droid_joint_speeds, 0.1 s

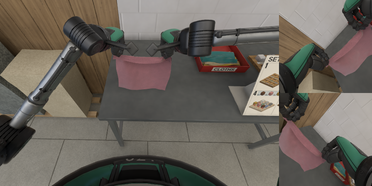R joints 106 50 -113 126 35 -61 81, 488 -99 296, 29 -2 -96, 93 23 28, 0, tips 15 39 124, 21 52 126, 5 52 125, -13 47 122, -27 49 109. L joints 33 28 -36 124 15 -84 30, 491 78 301, 30 1 -95, -92 27 -28, 0, tips 15 -42 123, 21 -54 125, 4 -53 124, -12 -50 122, -28 -52 109. Torso joints 390. Base. Head 0 54. Camera 80 0 618, 58 0 -82, 0 -100 0

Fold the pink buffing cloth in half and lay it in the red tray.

[-0.02, -0.15, 0.10, -0.47, 0.15, 0.26, -0.27, 1.00, 0.000, 0.000, 0.000, 0.000, 0.000, 0.000, 0.000, 0.000, 0.000, 0.000, 0.000, 0.000, 0.000, 0.000, 0.000, 0.31, -0.17, 0.03, -0.45, 0.06, 0.12, -0.15, 1.00, 0.000, 0.000, 0.000, 0.000, 0.000, 0.000, 0.000, 0.000, 0.000, 0.000, 0.000, 0.000, 0.000, 0.000, 0.000, 0.000, 0.000, 0.000, 0.00, 0.00, 0.00]
